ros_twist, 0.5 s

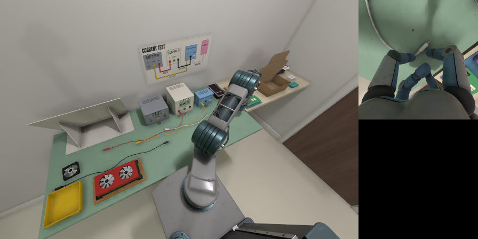R 385 -558 36, 0 0 -100, -11 -99 0, 25, tips 0 -22 158, 39 0 157, 0 22 158, 20 0 118. Base. Head -28 51. Camera 7 127 737, 55 -29 -78, -46 -89 0

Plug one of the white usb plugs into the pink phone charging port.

twist: {linear: {x: -0.001, y: 0.024, z: -0.020}, angular: {x: 0.00, y: 0.00, z: 0.00}}
gripper: {position: 0.025}
thumb: {thumb_x: 0.000, thumb_y: 0.000, thumb_z: 0.000}
index: {index_x: 0.000, index_y: 0.000, index_z: 0.000}
middle: {middle_x: 0.000, middle_y: 0.000, middle_z: 0.000}
ring: {ring_x: 0.003, ring_y: 0.000, ring_z: -0.020}
cmd_vel: {linear: {x: 0.000, y: 0.000}, angular: {z: 0.000}}
head: {pan: 0.00, tilt: 0.00}
